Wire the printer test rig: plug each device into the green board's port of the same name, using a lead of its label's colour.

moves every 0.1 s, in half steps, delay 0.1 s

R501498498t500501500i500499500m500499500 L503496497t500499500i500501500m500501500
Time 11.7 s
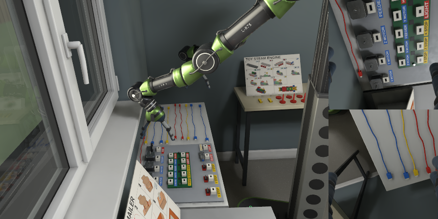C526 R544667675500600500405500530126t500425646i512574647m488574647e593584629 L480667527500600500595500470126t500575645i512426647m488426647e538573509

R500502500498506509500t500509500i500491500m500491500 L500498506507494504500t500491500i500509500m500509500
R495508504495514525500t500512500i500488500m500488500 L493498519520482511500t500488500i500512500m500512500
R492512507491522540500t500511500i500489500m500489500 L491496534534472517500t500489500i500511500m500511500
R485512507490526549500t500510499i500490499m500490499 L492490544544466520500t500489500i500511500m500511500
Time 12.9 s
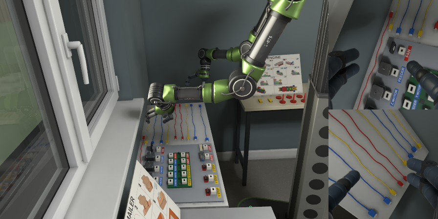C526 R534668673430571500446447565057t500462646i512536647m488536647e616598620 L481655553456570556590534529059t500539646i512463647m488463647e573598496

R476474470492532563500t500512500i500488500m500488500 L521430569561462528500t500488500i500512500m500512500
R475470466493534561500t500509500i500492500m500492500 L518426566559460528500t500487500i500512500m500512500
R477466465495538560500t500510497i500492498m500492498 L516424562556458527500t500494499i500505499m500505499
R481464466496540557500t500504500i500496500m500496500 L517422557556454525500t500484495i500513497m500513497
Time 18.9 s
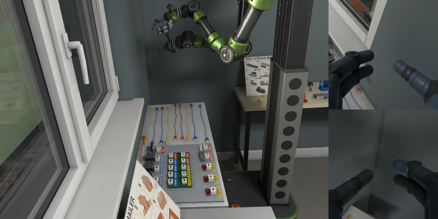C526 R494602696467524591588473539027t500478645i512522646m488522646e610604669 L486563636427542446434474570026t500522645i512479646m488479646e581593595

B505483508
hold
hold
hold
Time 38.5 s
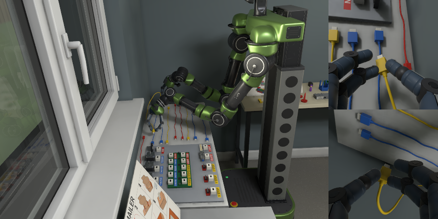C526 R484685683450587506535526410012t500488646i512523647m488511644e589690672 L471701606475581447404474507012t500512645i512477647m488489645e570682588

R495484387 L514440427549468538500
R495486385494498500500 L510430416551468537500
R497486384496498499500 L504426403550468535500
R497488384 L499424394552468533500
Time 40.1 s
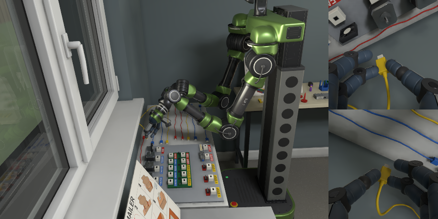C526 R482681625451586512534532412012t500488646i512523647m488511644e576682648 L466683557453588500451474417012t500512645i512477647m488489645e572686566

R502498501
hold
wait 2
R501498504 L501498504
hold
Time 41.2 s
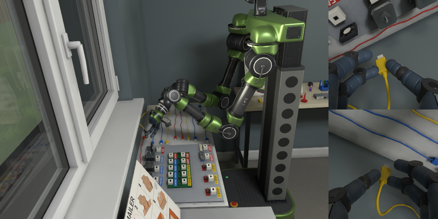C526 R482681625451586511535531412012t500488646i512523647m488511644e576682647 L466683557454589499451474417012t500512645i512477647m488489645e572686566

B477513500
R508496498 B466519500
B456525500
B449529500
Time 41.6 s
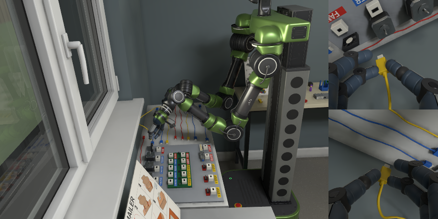C526 R495681618451586511535531412012t500488646i512523647m488511644e589682640 L479682549454589499451473417012t500512645i512477647m488489645e585686558

B444531500
B444532500
B446531500
B451528500
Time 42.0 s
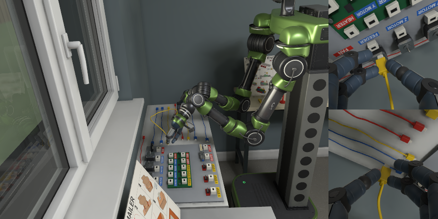C526 R518681603450586511535532412012t500488646i512523647m488511644e611682626 L502682535453588499451474417012t500512645i512477647m488489645e608686544

B458523500
B468518500
B479512500
B491505500
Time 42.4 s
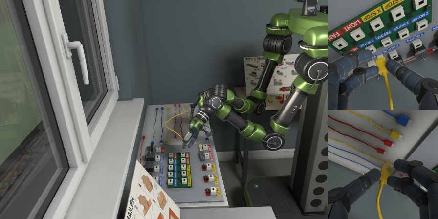C526 R531681595450586512535532412012t500488646i512523647m488511644e625682617 L515682527453588499451474417012t500512645i512477647m488489645e621686536

hold
hold
hold
hold
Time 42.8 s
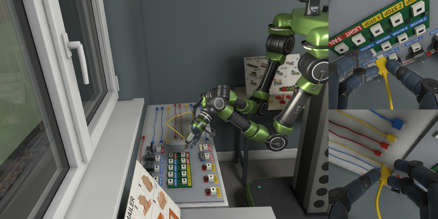C526 R531682595451586511535531412012t500488646i512523647m488511644e625682617 L515683527454589499451474417012t500512645i512477647m488489645e622686535

hold
hold
hold
hold
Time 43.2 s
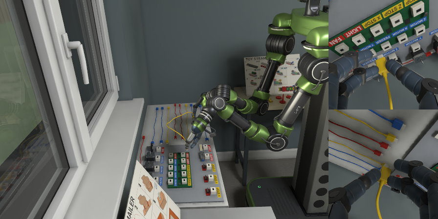C526 R532681595451586511535532412012t500488646i512523647m488511644e625682617 L516682526453588499451474417012t500512645i512477647m488489645e622686535

hold
hold
hold
hold
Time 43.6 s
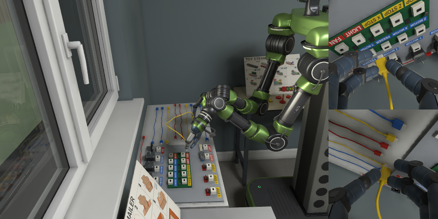C526 R532681595451586511535532412012t500488646i512523647m488511644e625682617 L516682526453589499451474417012t500512645i512477647m488489645e622686535

hold
hold
hold
R502496493 L495518483501498502500
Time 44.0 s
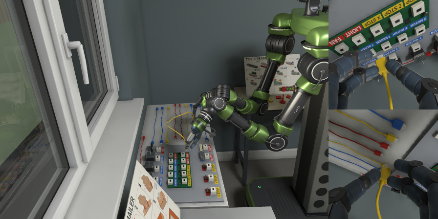C526 R532681595451586511535532412012t500488646i512523647m488511644e625682617 L516683526453589499451474417012t500512645i512477647m488489645e622686535

R504492484 L489538462504496505500
R505490474 L480560435507496508500
R505488467500502500500 L479568423507496510500
R505488467 L483572436507498510500
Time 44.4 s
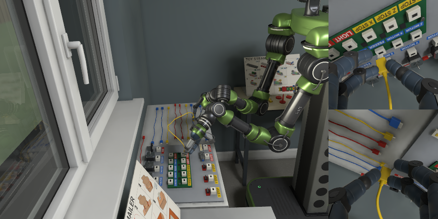C526 R532680591451586512534532412012t500488646i512523647m488511644e625681615 L513691518451587501453474415012t500512645i512477647m488489645e625687532

R505488469501502502500 L490568459
R505490474501502502500 L497560484
R504490478 L501548496
R502492485 L502530499
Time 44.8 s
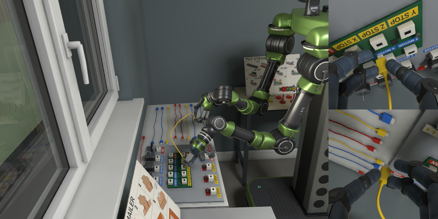C526 R532678586450586512533532411012t500488646i512523647m488511644e623679612 L511701513448585502455475415012t500512645i512477647m488489645e629689531

R502496493
L502504501
hold
hold
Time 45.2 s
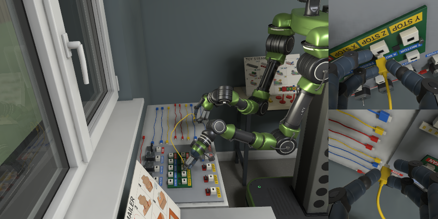C526 R532678585450586513533532411012t500488646i512523647m488511644e623679611 L511703513448585502455475415012t500512645i512477647m488489645e630689531

hold
L500500500
L499502498
L499504498
L500506500
L500506500
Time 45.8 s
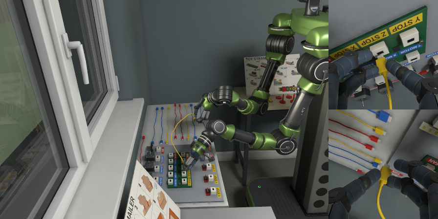C526 R532678585450586513533532411012t500488646i512523647m488511644e623679611 L511704512448585502455475415012t500512645i512477647m488489645e630689531

L501506502
L501508502500500500500
L502510501
L502512501
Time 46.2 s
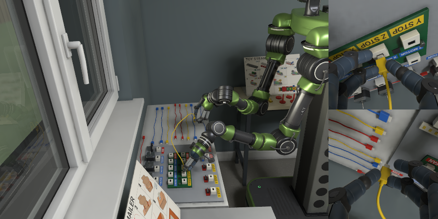C526 R532678585450586513533532411012t500488646i512523647m488511644e623679611 L511705512448585502455475415012t500512645i512477647m488489645e630689531

L502516501
L502520501
L502524499
L502528499
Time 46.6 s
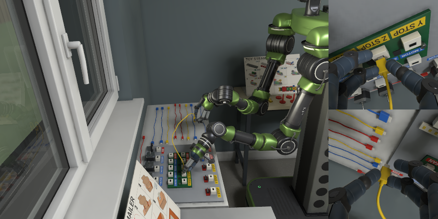C526 R533678585450586512533532411012t500488646i512523647m488511644e623679611 L511707512447585502455474415012t500512645i512477647m488489644e631689531

L502530499
hold
hold
L502512501
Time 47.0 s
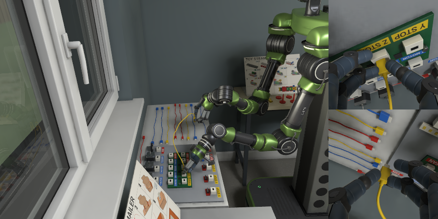C526 R533678586450586512533532411012t500488646i512523647m488511644e623679611 L511708512447585502455474415012t500512645i512477647m488489644e631689531

L502506501
L502504501
hold
hold
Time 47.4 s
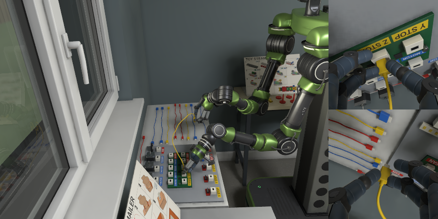C526 R532678585450586513533532411012t500488646i512523647m488511644e623679611 L511708512447585502455474415012t500512645i512477647m488489644e631689531

hold
L502502501t500491497m500512495
L502496501t500499500m500501500
L509484502t500501500i500499500m500499500
L515468502i500501500
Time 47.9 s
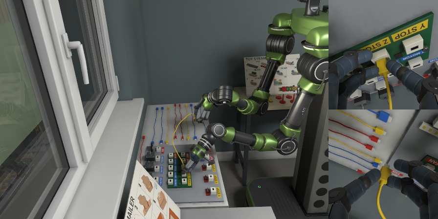C526 R532678585450586513533532411012t500488646i512523647m488511644e623679611 L511707512448585502455475414014t500513645i512477647m488487645e631689531

L527444500i500503500
R502498501 L539418499i500505500
R501498489498502501500 L554392492500498500500t500503500m500499500
R496500472498504499500 L565376480501496498500t500504500i500503500m500497501
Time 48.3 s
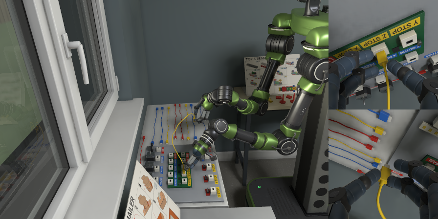C526 R532678585450586513533532411012t500488646i512523647m488511644e623679611 L515698512448585502455475414013t500513645i512480647m488488644e632689531

R491504442494506500500 L575390442505488496500m500496502
R486508412492508500500 L577418402508478493500t500503501i500501500
R489514386489508499500 L579454366510470493500
R494514370489508499500 L576478350513466494500m500499501
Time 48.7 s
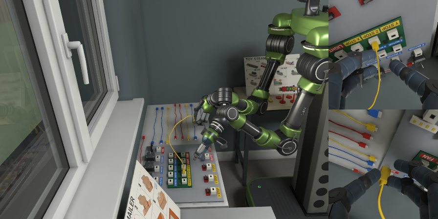C526 R530679573451586511529529409012t500488646i512523647m488511644e619674604 L528681499450587500463479410018t500518646i512482647m488484646e630689527

R507514362492502500500 L579494345515464493500m500499500
R521508360 L581500344515462493500m500499500
R534504362499494502500 L586502347513460496500
R543502364501490504500 L586504349513460496500
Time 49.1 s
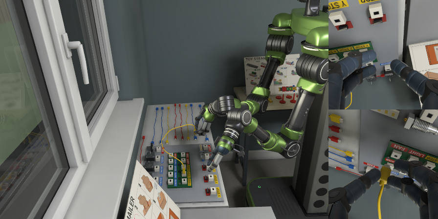C526 R531681553451587509528526408012t500488646i512523647m488511644e617665591 L539681476452588499479487403019t500519646i512482647m488483646e631688520

R551514370504488505500 L588508355511460495500
R556530379506486505500 L586512363508460493500
R549558406 L581516386505464490500
R537578437502492501500 L570516412503472491500
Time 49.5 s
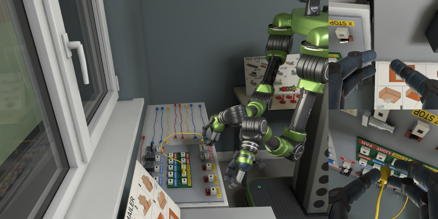C526 R539685531448585509533529410012t500488646i512523647m488511644e621658581 L553683452456589494501494400019t500519646i512482647m488483646e632687513

R524586468 L547510446502482493500
R512578486 L525504474
R507562496498498501500
R504546501
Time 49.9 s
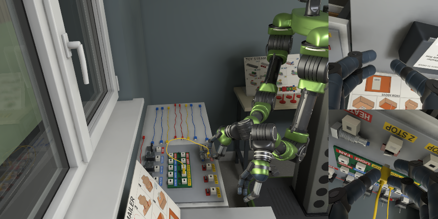C526 R543698525448585508535530411012t500488646i512523647m488511644e622657579 L561685443460591492511496401019t500519646i512482647m488483646e632687511

R505528503
hold
hold
hold
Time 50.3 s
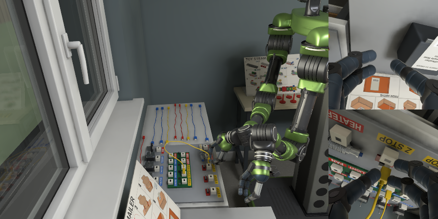C526 R543703525447585508535530411012t500488646i512523647m488511644e623657580 L561685442460591491511495401019t500519646i512482647m488483646e632687511

hold
hold
hold
hold
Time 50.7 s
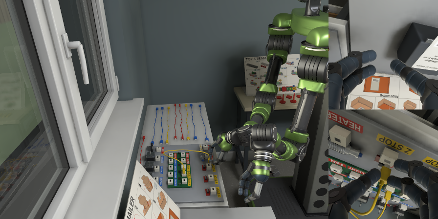C526 R543703525447585508535530411012t500488646i512523647m488511644e623657580 L561685442460591491511495401019t500519646i512482647m488483646e632687511

hold
hold
hold
R499500504
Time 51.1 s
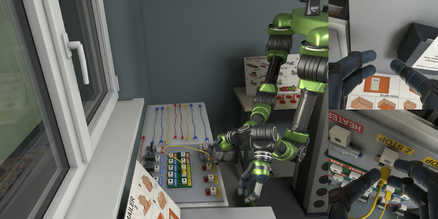C526 R543703525448585508535530411012t500488646i512523647m488511644e623657580 L561685442460591491511495401019t500519646i512482647m488483646e632687511

R499502504502500499500
R499504504
R501506502
R501506502
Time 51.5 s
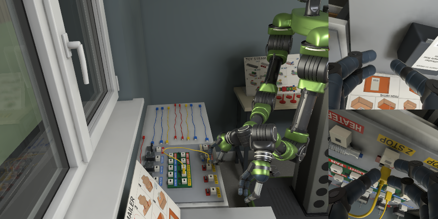C526 R543704525448585508535531412012t500488646i512523647m488511644e622657579 L561685442460591491511495401019t500519646i512482647m488483646e632687511

R502506501
R502506501
R503508503
R503512503
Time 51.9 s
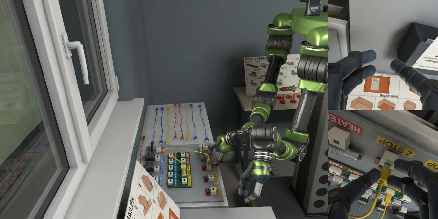C526 R543705525448585508535531412012t500488646i512523647m488511644e622657579 L561685442460591491511495401019t500519646i512482647m488483646e632687511

R503516503
R503520503
R501524504
R501526504
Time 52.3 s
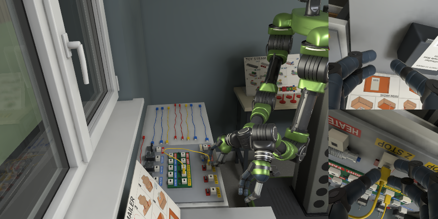C526 R543706525447585508535530411012t500488645i512523647m488511644e622656579 L561685443460591491511495401019t500519646i512482647m488483646e632687511

R502528506
R500522506
hold
R502510506
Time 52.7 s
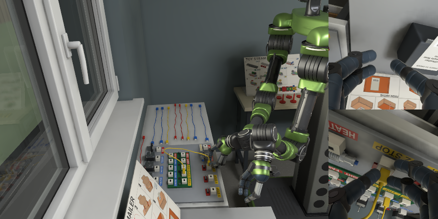C526 R543708525447584508535530411012t500488646i512523647m488511643e622656579 L561685443460591491511495401019t500519646i512482647m488483646e632687511

R502504506
R500502506
hold
hold
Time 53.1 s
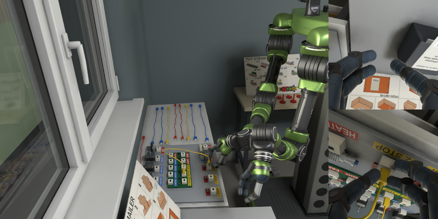C526 R543708525447585508535530411012t500488646i512523647m488511643e622657579 L561685442460591491511495401019t500519646i512482647m488483646e632687511

R502504506
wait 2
R501502504t500509496m500488495 Lt500506500i500495500m500494500
R501496502t500499500m500499500
R504486501t500498500i500502500m500501500
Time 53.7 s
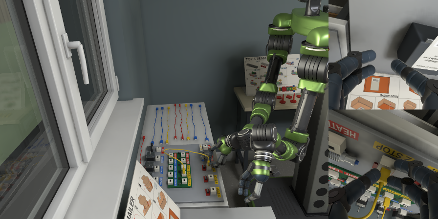C526 R543708525448585508535530412013t500487646i512523647m488511643e622657579 L561685442460591491511495401026t500522646i512479647m488479646e632687511

R511474501t500498500i500503500m500503500
R521456500t500497500i500505500m500503500
R530436497501498502500t500490500i500506500m500507501 L502496501499500498500
R540410494501496502500i500502500m500507502 L501494504503506491500
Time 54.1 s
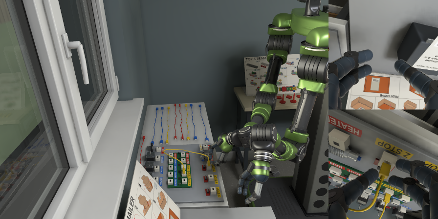C526 R545702525448585508536530412021t500483646i512527647m488515644e624658580 L561685442460591491511495401030t500524646i512477647m488477646e632687511

R544390495501494502500i500498500m500506502 L498492509507516481500
R532378509507486496500t500498500i500495500m500504502 L492488521510528470500
R512382534516480489500i500495500m500503501 L484484536511540459500
R487402567525476480500 L474482558507548454500
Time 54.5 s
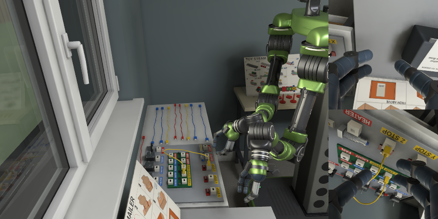C526 R550681526450586508544533417030t500476646i512524647m488522646e627661581 L560683446476597501495500400030t500525646i512477647m488477646e626684507

R469422591532476474500 L464482575500552452500
R458438611535476471500 L458486596493554454500
R457446621536476468500 L452490611487556456500
R461448629534476469500 L451492623482556460500
